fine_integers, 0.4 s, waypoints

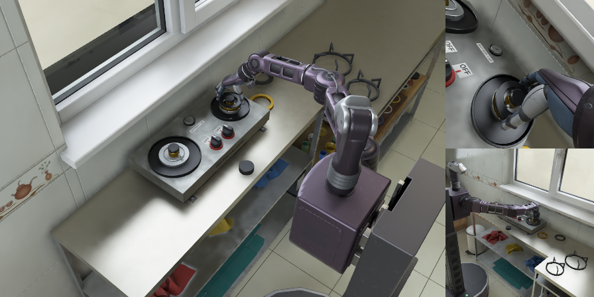R 618 -358 102, -3 5 -100, 94 34 -2, 76, tips 13 -7 104, 17 83 106, 4 80 105, -10 77 102, -23 77 91. Base. Camera -135 659 1232, 41 -53 -74, -79 -61 0
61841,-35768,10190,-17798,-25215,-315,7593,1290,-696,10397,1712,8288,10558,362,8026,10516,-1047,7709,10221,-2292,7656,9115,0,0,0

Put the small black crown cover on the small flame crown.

61778,-35809,9995,-17792,-25213,-305,6095,1257,707,10576,1741,7687,10671,394,7288,10504,-1046,7691,10221,-2314,7765,9031,1,6,0
